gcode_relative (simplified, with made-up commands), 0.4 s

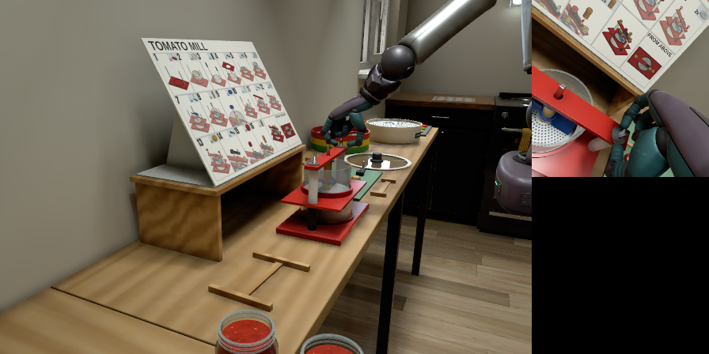R 505 93 160, 0 0 -100, 100 1 0, 12, tips 18 28 107, 18 65 108, 6 44 66, -10 43 59, -21 40 53. Base. Camera 195 1102 395, 44 -85 -29, -89 -46 0

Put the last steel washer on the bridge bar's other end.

G91 G1 X5.7 Y-0.3 Z-0.1 A0.0 B0.0 C0.0 S10.7
M100 (thumb) -0.1 1.0 0.1
M100 (middle) 0.0 -0.1 3.6
M100 (ring) 0.0 -0.1 1.3
M100 (little) -0.2 0.0 1.3
